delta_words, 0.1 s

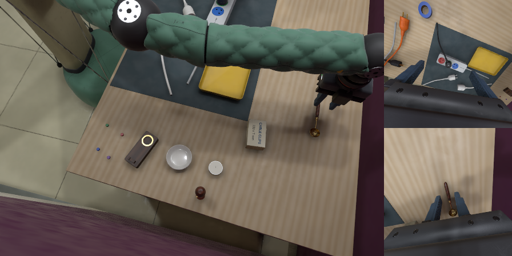R 355 639 322, 0 100 0, 95 0 -30, 32. L 172 411 737, 0 100 0, -18 0 -98, 110. Camera 691, -3 93 37, 100 3 0

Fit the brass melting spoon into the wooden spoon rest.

R right 2 down 13 away 9 L tipaway 0
